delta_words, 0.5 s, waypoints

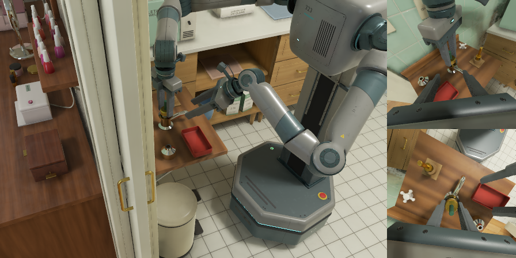R -63 917 1028, 0 100 0, 66 0 -75, 40. L 36 878 998, -71 68 19, 26 0 97, 71. Camera 1858, 3 70 71, 100 -5 0

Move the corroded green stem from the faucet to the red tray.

R left 1 up 3 ccw 33 close 39
